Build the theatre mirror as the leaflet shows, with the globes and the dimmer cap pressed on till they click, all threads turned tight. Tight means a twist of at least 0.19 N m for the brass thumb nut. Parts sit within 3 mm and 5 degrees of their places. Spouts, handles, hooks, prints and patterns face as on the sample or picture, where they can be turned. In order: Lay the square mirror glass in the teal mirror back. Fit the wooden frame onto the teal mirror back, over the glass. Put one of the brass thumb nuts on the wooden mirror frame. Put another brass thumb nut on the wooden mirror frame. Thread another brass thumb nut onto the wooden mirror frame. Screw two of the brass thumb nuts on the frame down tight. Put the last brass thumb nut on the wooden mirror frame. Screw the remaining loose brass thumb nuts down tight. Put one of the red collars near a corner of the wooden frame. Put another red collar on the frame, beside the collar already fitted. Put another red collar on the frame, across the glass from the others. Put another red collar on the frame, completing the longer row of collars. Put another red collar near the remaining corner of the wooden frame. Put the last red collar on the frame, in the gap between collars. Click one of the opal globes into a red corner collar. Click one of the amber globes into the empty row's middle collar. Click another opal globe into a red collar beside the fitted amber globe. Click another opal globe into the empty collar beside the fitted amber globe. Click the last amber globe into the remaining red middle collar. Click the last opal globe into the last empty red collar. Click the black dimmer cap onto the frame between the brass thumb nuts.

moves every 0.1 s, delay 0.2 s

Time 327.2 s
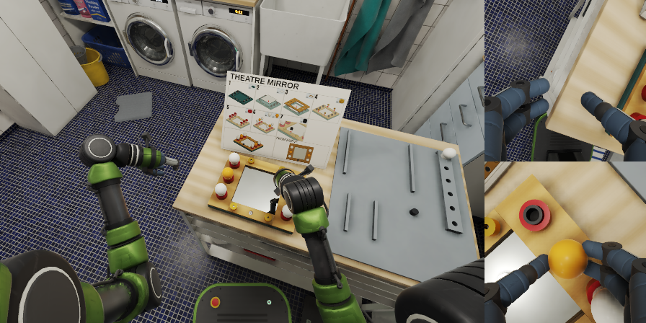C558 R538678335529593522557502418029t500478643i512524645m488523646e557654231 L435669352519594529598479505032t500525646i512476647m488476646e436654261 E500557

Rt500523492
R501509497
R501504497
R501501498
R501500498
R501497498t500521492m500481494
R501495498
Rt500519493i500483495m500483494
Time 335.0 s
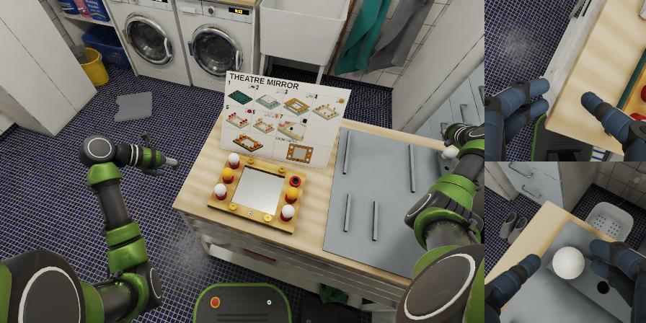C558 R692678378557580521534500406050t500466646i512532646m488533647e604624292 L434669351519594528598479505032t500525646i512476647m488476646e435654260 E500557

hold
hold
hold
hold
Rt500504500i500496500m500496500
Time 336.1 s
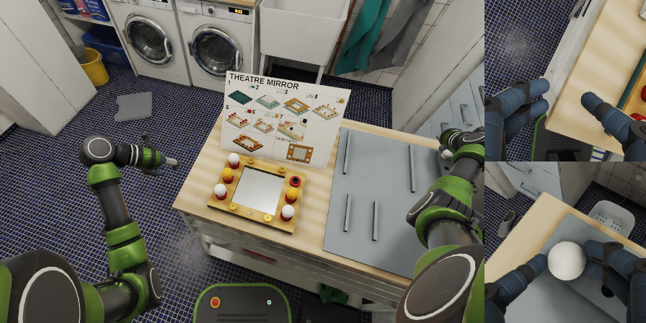C558 R692682378557580521534500406036t500474645i512526646m488527647e604623292 L434669351519594528598479505032t500525646i512476647m488476646e435654260 E500557

Rt500527488i500480493m500479492
R498497499t500522490i500484494m500480493
R498487499t500518493i500486496m500482494
R496476498t500513496i500490498m500485496
R483468496500498499500t500512497i500491498m500486497
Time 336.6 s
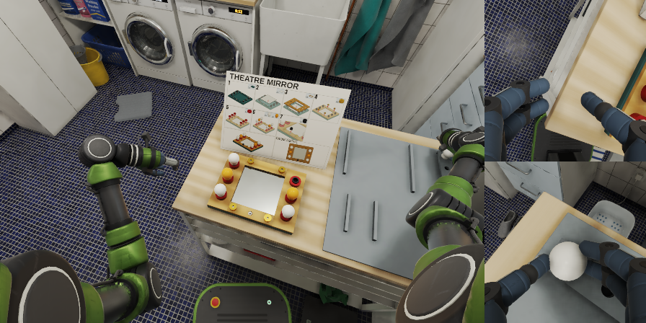C558 R692682378556580521534500406029t500478644i512522645m488525646e604623292 L434669351519594528598479505032t500525646i512476647m488476646e435654260 E500557

R466466492500497500500t500512497i500492498m500487497
R448474489500495500500t500511497m500488497
R437484486500494500500t500513496m500487497
R430493484500493500500
R427498484500493500500
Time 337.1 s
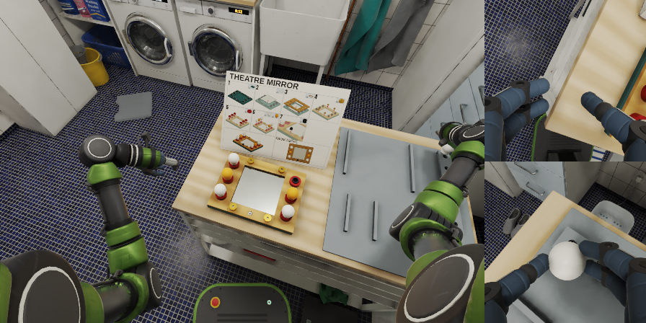C558 R679671376556580523538500408029t500477645i512522646m488525647e594635286 L434669351519594528598479505032t500525646i512476647m488476646e435654260 E500557

R427499484500493500500
R426499484500493500500t500511496i500493498m500488496
R427499484500492500500t500511497m500489497
R427499484500492500500t500510497i500494498
R427499485500492500500
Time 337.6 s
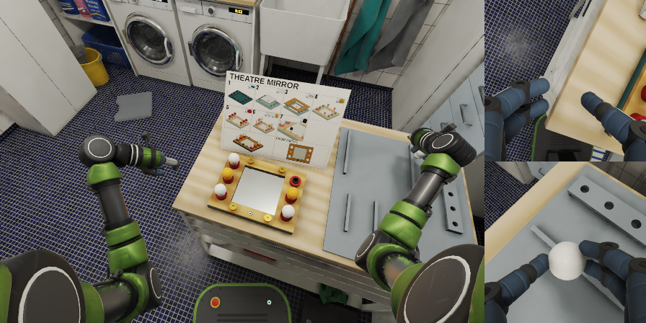C558 R650671370553580529547500412029t500477645i512522646m488525647e576647273 L435669351519594528598479505032t500525646i512476647m488476646e435654260 E500557

R427500485500493500500
R427500484500493500500
R428499484500493500500
R427499484500493501500t500509497i500495499m500490497
R428499484500493501500t500511497i500494499m500489497
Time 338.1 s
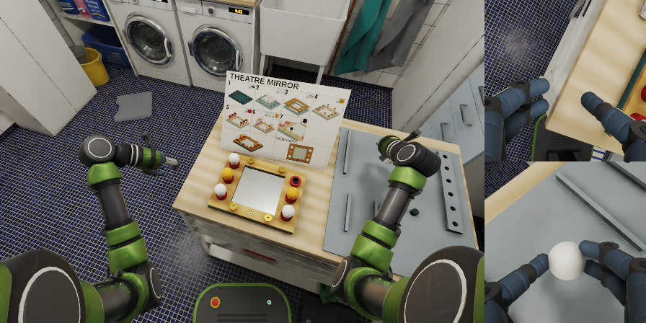C558 R624671365551579534555500417030t500477645i512522646m488525647e564653263 L435669351519594528598479505032t500525646i512476647m488476646e435654260 E500557

R428499485500492501500
R428499485500492500500
R428499485500492500500t500509498i500495499m500490498
R428500484500493500500t500509497m500490497
R428500484500493500500t500508498i500496499m500491498
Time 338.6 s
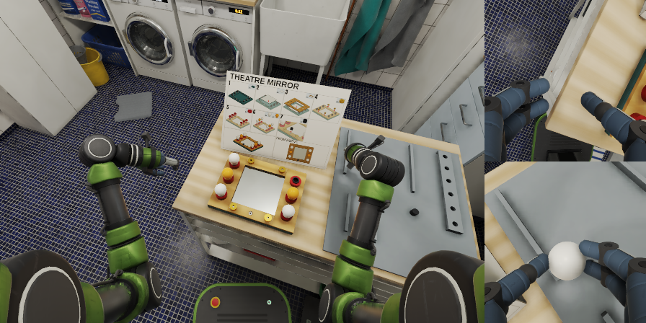C558 R593671359547579539564500423030t500477645i512522646m488525647e553655247 L435669351519594528598479505032t500525646i512476647m488476646e435654260 E500557

R428500484500492501500t500506499i500498499m500493498
R428499484500492501500t500506498i500497499m500492498
R429499485500492501500t500507498i500496499
R431500485500493500500t500508498m500491498
R435501486500493500500t500509498
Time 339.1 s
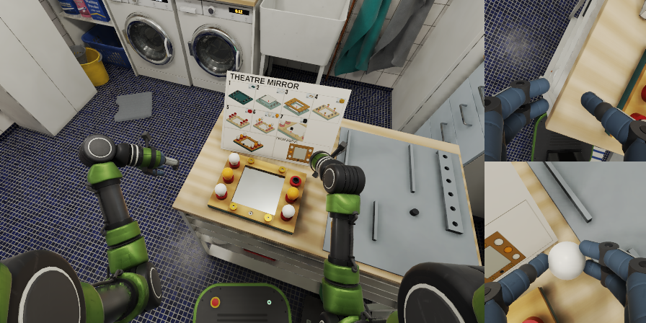C558 R564671354542579543572500430030t500476645i512522646m488525647e552655236 L435669351519594528598479505032t500525646i512476647m488476646e436654260 E500557

R447504488
R461506491500496501500t500505498i500498499m500493498
R478506494m500494498
R489503497500498501500t500504499
R497501498t500506498m500493498
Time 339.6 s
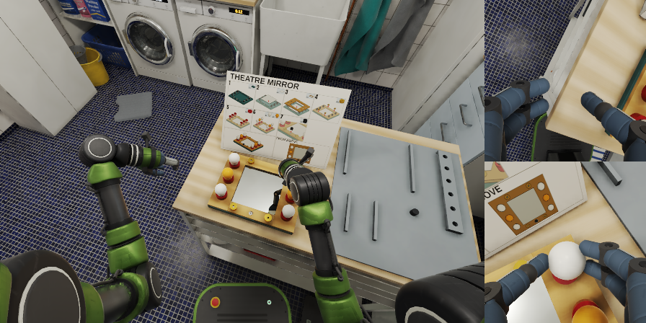C558 R544672350540579546576500435031t500476645i512522646m488525647e555655233 L435669351519594528598479505032t500525646i512476647m488476646e436654260 E500557

Rt500509498i500496499m500491498
Rt500510497i500495499
hold
Rm500490497
hold
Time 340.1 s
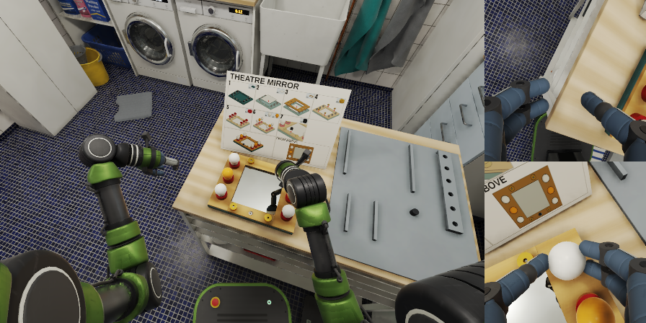C558 R543673349539580546577500436030t500477645i512522646m488525646e555655232 L435669351519594528598479505032t500525646i512476647m488476646e436654260 E500557

R501500500t500508498
hold
hold
hold
R501502499i500496499m500492498
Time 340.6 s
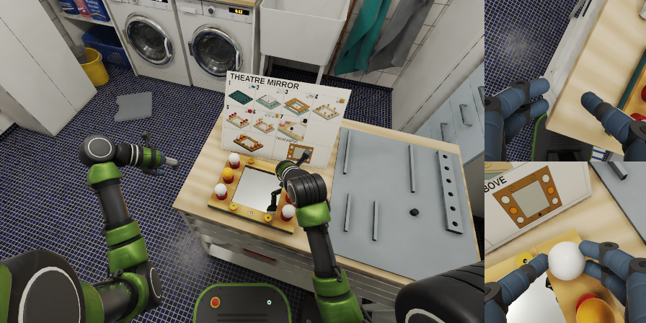C558 R543673350539580546577500436030t500476645i512522646m488524646e555655232 L435669351519594528598479505032t500525646i512476647m488476646e436654260 E500557

R501503498
R501504499
R501503499
R500502499
hold
R500500498
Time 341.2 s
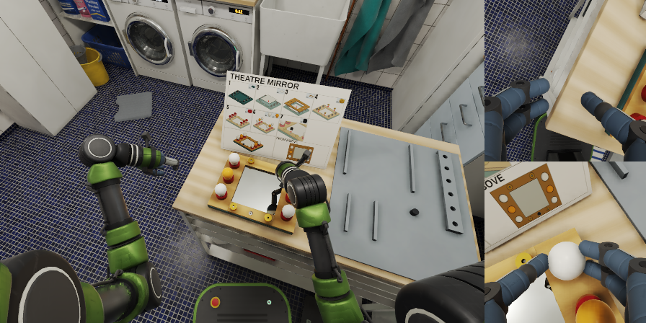C558 R543674350539580546577500436030t500476645i512522646m488525646e555655232 L435669351519594528598479505032t500525646i512476647m488476646e436654260 E500557

R501500498
hold
R502500499
R501502499
R500504499
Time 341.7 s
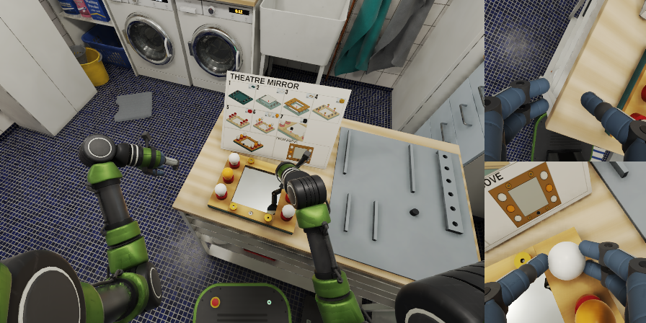C558 R544674349539580547577500436030t500476645i512522646m488525646e555655231 L435669351519594528598479505032t500525646i512476647m488476646e436654260 E500557

R500504499
Rt500510497m500491498
Rt500508498m500492498
hold
hold
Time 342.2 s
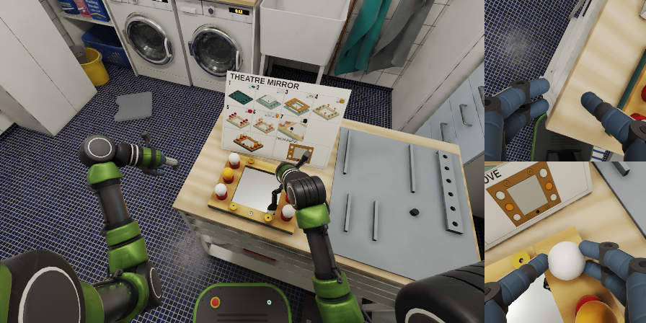C558 R544676349539580547577500436030t500476645i512522646m488525646e556655231 L435669351519594528598479505032t500525646i512476647m488476646e436654260 E500557

R500504499
R501508498
R501512498
R501513497
R501515497
R501517497t500510497i500494499m500490498
R501518497t500513496i500492498
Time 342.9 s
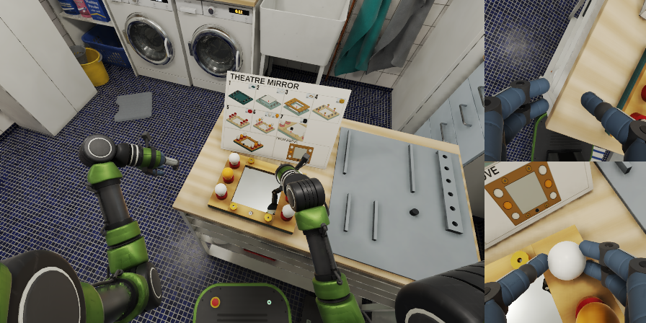C558 R544678350539579548577501436030t500476645i512522645m488524646e556654231 L435669352519594529598479505032t500525646i512476647m488476646e436654261 E500557

R501515497t500516495i500488497m500491498
Rt500512496i500487496m500497499
Rt500508498i500492498m500499501
Rt500505499i500495499m500501501
Rt500503500i500496500m500503502
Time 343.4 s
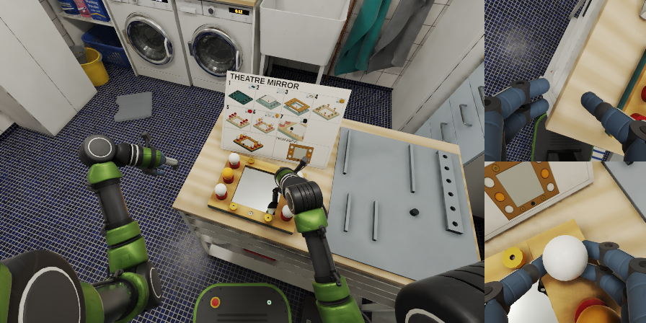C558 R544682349539579547577500436023t500480644i512522646m488518644e556654229 L435669351519594528598479505032t500525646i512476647m488476646e436654261 E500557

Rt500502500i500497500m500504502
Rt500501500i500498499m500505502
Ri500498499m500506502
Rt500501500i500499499
Ri500499500m500504502
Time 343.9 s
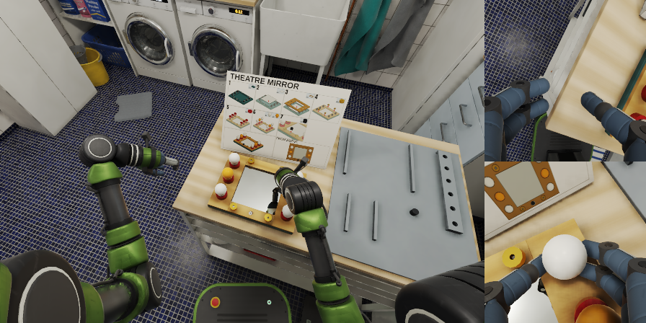C558 R544681349539579547577500436025t500479645i512523646m488518644e556654230 L435669352519594528598479505032t500525646i512476647m488476646e436654261 E500557

R501502498t500501500i500499500m500501501
R501501498t500499500i500501500m500501500
R501500499t500498500i500502500m500503500
R501499499t500496500i500504500m500504501
R501497500497500503500t500496500i500505500m500506501
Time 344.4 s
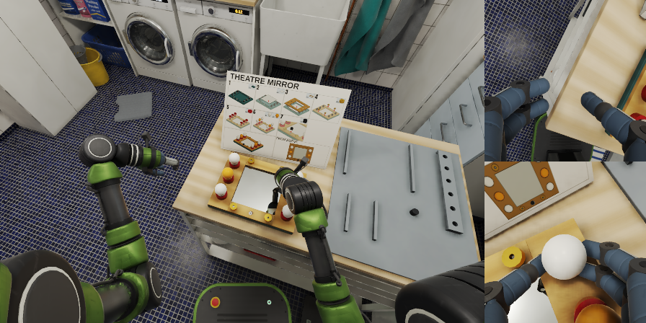C558 R544682349539580546577500436027t500477645i512524646m488518644e556654229 L435669351519594528598479505032t500525646i512476647m488476646e436654261 E500557

R501495500493500506500t500492500i500506500m500512502
R501492502489500510500t500493500i500505500
R501492502486500512500
R501492503485500513500m500504501
R501492503484500513500
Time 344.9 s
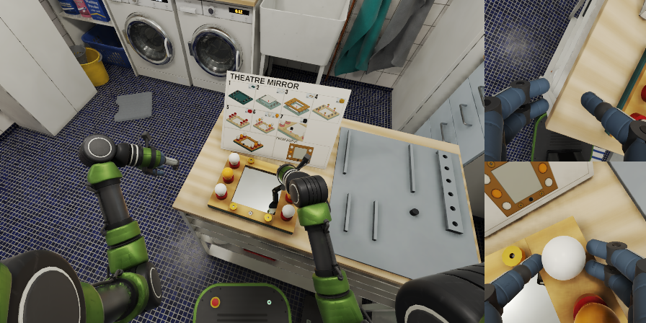C558 R544680349532587538577500436045t500468645i512531646m488529646e554655234 L435669351519594528598479505032t500525646i512476647m488476646e436654261 E500557

R502492502483500514500
R502492502484500513500
R502492502486500512500
R502493502489500510500
R501495500492500506500
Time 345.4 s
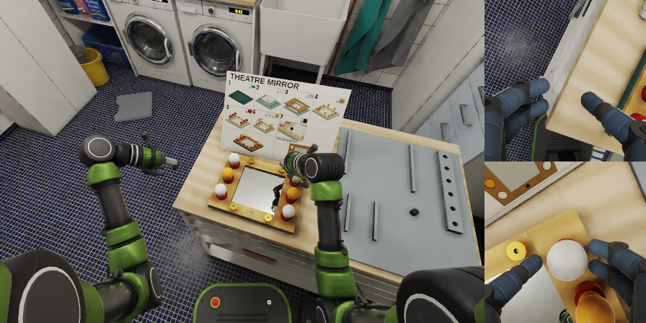C558 R544678350515597518577500436047t500468645i512531646m488531647e552655248 L435669351519594528598479505032t500525646i512476647m488476646e436654260 E500557

R501497500496500503500
hold
hold
hold
Rt500505500i500495500m500495500
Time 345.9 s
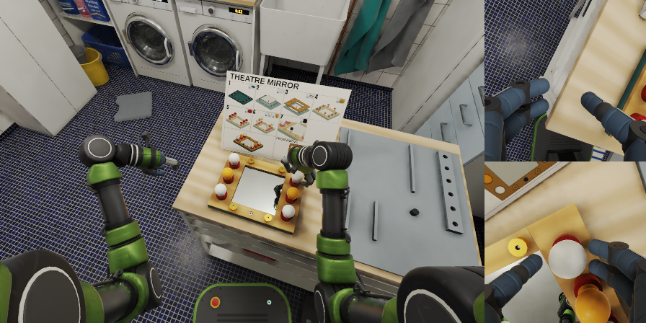C558 R544677350510599512577500436047t500468645i512531646m488531647e552655252 L435669351519594528598479505032t500525646i512476647m488476646e436654260 E500557

hold
Rm500495500
Rt500505500i500495500m500495500
Rt500501500i500500501m500499500
Rt500508498i500494499m500493499
Rt500517494i500487496m500486496
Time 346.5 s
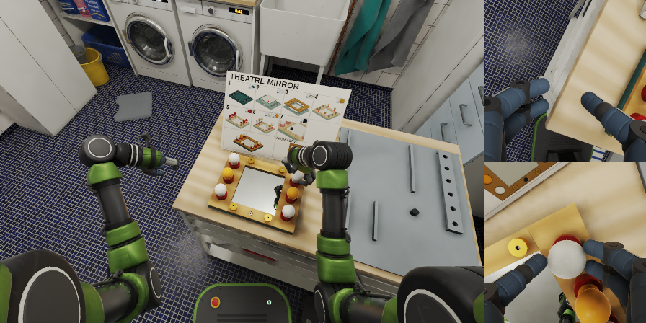C558 R544677350510599512577500436035t500474645i512525646m488526647e552655253 L435669351519594528598479505032t500525646i512476647m488476646e436654260 E500557

Rt500513496i500490497m500489497
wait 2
R500500499t500510497
Rt500509497i500493498
R500501499
R500502499m500491497
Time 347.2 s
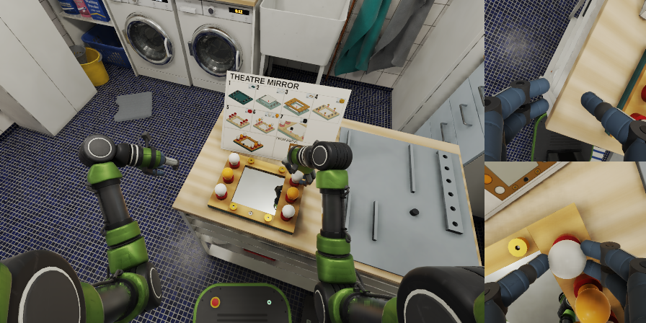C558 R544677350510599512577500436030t500477644i512523646m488525646e552655252 L435669351519594528598479505032t500525646i512476647m488476646e436654260 E500557

R500504498
R500508498t500510497i500492498m500490497
R500512497t500513496i500490497m500488497
R500515497t500516494i500487496m500485496
R501517497t500518493i500485495m500483495
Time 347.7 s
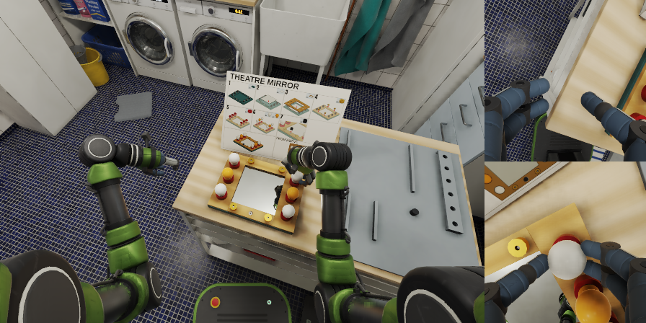C558 R544677350510599512577500436030t500477644i512523646m488525646e552655252 L435669351519594528598479505032t500525646i512476647m488476646e436654261 E500557

R501517497t500520493
Rt500522492i500482495m500481494
R501516496t500523490i500480494m500479493
Rt500524490i500479494m500478493
Rt500525490
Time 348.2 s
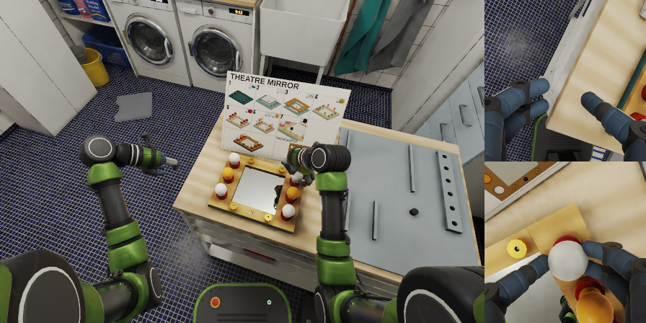C558 R544678351510599514576501436029t500478642i512524644m488524646e553655252 L435669352519594529598479505032t500525646i512476647m488476646e436654261 E500557

Rt500526489i500477493m500476492
Rt500527488m500476491
hold
R501512497
R501507497i500476493
R501503498
R501501498
R501498498
R500496499
R500495499
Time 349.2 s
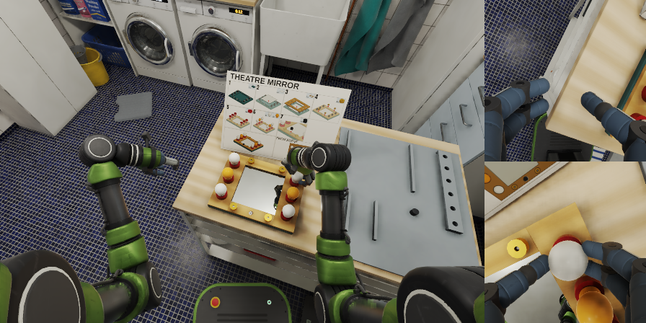C558 R544678350510599512577500436029t500478642i512524645m488524646e552655252 L435669352519594528598479505032t500525646i512476647m488476646e436654261 E500557

hold
Rt500526489i500478493m500477492
hold
Rt500525490i500480493m500478492
Rt500523490m500479492
Rt500522491i500481494
Rt500512496i500490497m500489497
R500496499t500501500i500499500m500499500
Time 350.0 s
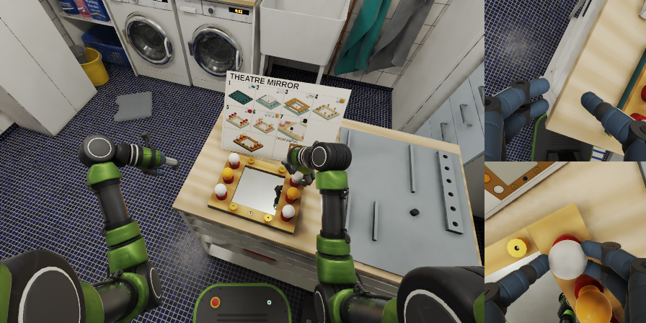C558 R544677350510599512577500436030t500478643i512524646m488525647e552655252 L435669351519594528598479505032t500525646i512476647m488476646e435654260 E500557

Rt500499500i500501500m500501500
Rt500498500i500502500m500502500
Rt500496500i500503500m500503500
Rt500494500i500505500m500506499
Rt500494501i500505500
Rt500495502m500503500
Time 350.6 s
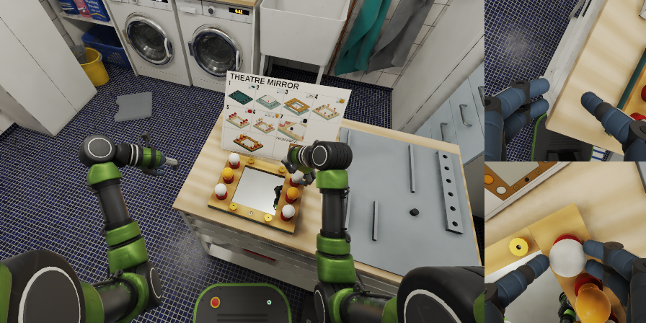C558 R544676350510599512577500436038t500473644i512527646m488529647e552655253 L435669351519594528598479505032t500525646i512476647m488476646e436654260 E500557

Rt500496501i500503500
Rt500497501
hold
hold
R501499499i500500501
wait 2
R500497499 L500497499
R500490499e500491501 L500490499e500491500
R500482499e500482501 L500482499e500482500
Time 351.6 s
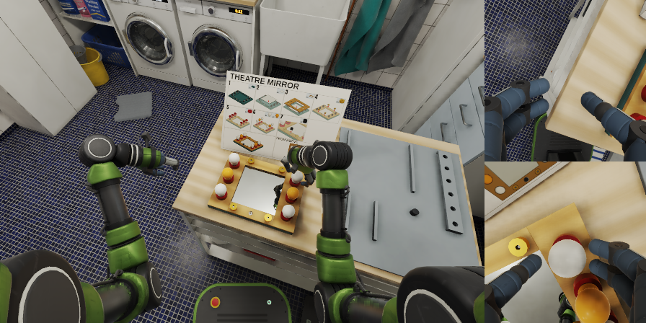C558 R544676350510599512577500436048t500467645i512532647m488532647e552655253 L435669351519594528598479505032t500525646i512476647m488476646e436654260 E500557

R500476499e500475501 L500476499e500475500
R500476499e500475500 L501476499e500475500
R500482499e500482501 L501482499e500482500
R500490499
L500496499
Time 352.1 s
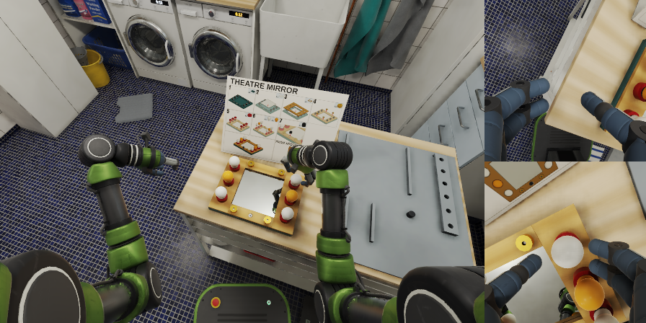C558 R544676350510599512577500436048t500467645i512532647m488532647e552654253 L435669351519594528598479505032t500525646i512476647m488476646e436653260 E500557

hold
hold
R510500496500501500500
R522500493499503501500
R538501489498506501500
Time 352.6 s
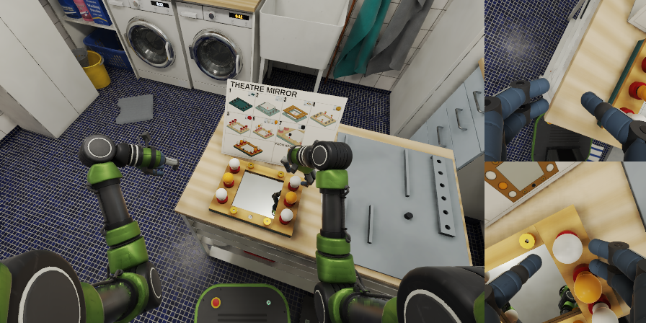C558 R544676350510599512577500436048t500467645i512532647m488532647e552655252 L435669351519594528598479505032t500525646i512476647m488476646e436654260 E500557

R551502486498508501500
R560503483498509501500
R565503481498510502500
R567503480498510502500
R568503480497510501500
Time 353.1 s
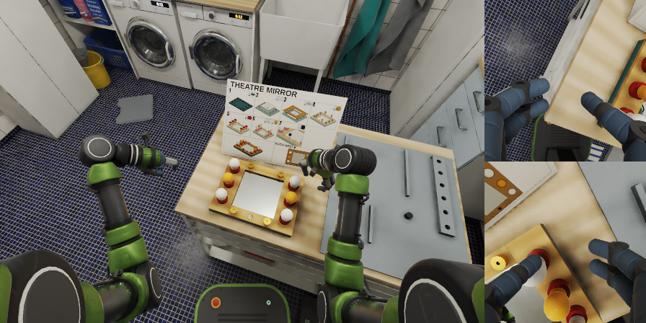C558 R563677345509599508570500428048t500467645i512532647m488532647e553655250 L435669351519594528598479505032t500525646i512476647m488476646e435654260 E500557

R568504480497511501500
R568504480497511501500
R568504480498511502500
R568503480498510501500
R568503480498510501500
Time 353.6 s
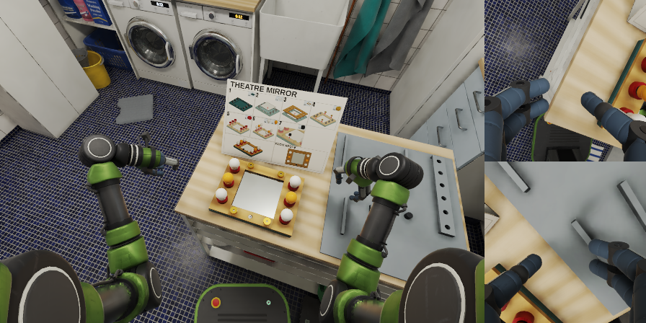C558 R590679337507600504558499419048t500467645i512532647m488532647e556655251 L435669351519594528598479505032t500525646i512476647m488476646e435654260 E500557

R568503480498510501500
R568503480498511502500
R569503480498511502500
R568503480498511502500
R567504480498510502500
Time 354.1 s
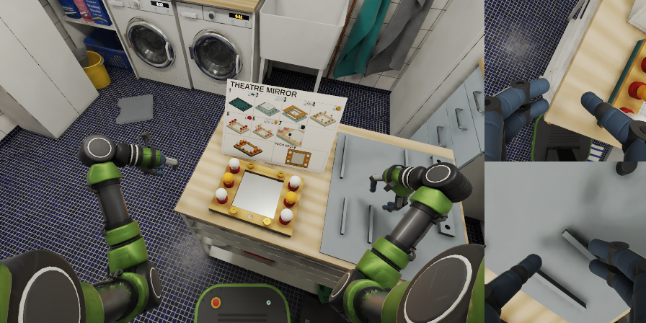C558 R617681330504600500546499411048t500467645i512532647m488532647e565654257 L435669351519594528598479505032t500525646i512476647m488476646e435654260 E500557

R562511482498509501500
R554519484498508501500
R537525489
R521525493
R508518496500502500500
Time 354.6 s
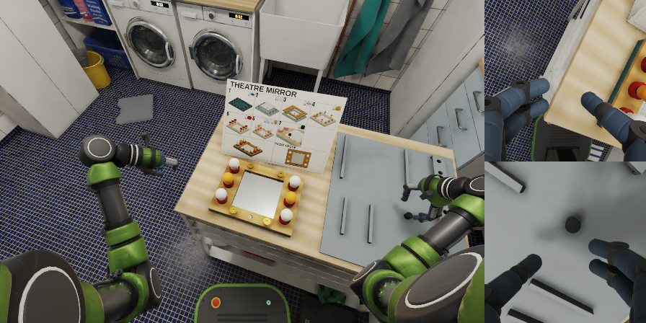C558 R640686323501600498536497407048t500467645i512532647m488532647e577651261 L434669351519594528598479505032t500525646i512476647m488476646e435654260 E500557

hold
hold
hold
hold
hold
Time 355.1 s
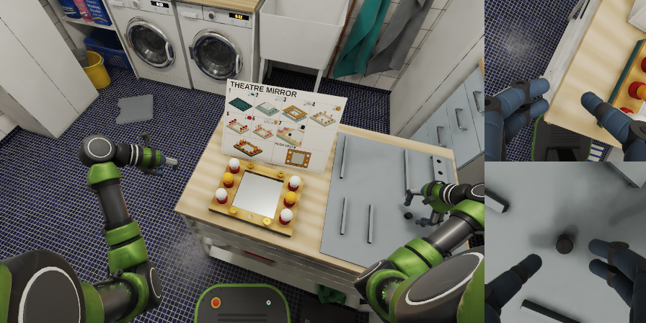C558 R642691323501600497534497406048t500467645i512532647m488532647e577650261 L434669351519594528598479505032t500525646i512476647m488476646e435654260 E500557

hold
R498499499
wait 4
R501508501t500505500i500494500m500495500
R502516502
R501522502t500505500i500494500m500495500
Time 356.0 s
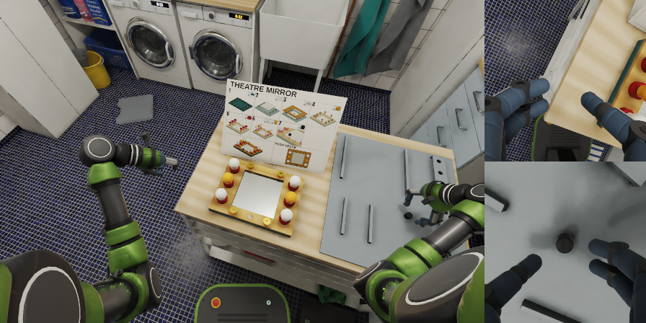C558 R642691323501600497534497406048t500467645i512532647m488532647e577651261 L434669351519594528598479505032t500525646i512476647m488476646e435654260 E500557

R501521501t500502500i500499500m500499500
R500515500t500508498i500494498m500494498
Rt500503500i500498500m500497500
Rt500507499i500494499m500494499
Rt500499501i500501501m500500501
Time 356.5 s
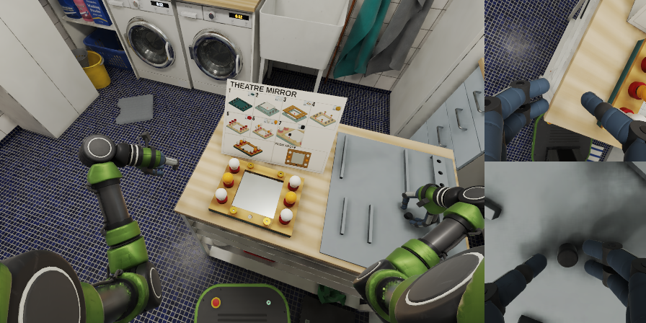C558 R643698323501600497534497406036t500473645i512525647m488526646e577651261 L434669351519594528598479505032t500525646i512476647m488476646e435654260 E500557

hold
hold
Rt500504500i500496500m500496500
Ri500494500m500495500
Rt500505500m500495500
Rt500505500i500495500m500495500
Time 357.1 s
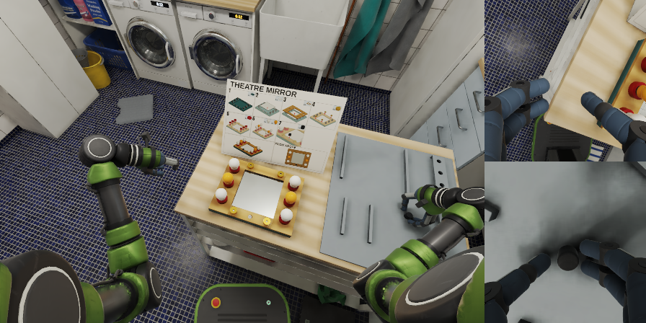C558 R643699324501600497534497406028t500478645i512522647m488522647e577651261 L434669351519594528598479505032t500525646i512476647m488476646e435654260 E500557

Rt500505500i500495500m500495500
Rt500503499i500497499m500497499
Rt500512495i500490496m500491496
Rt500519491i500485494m500485494
R499498499
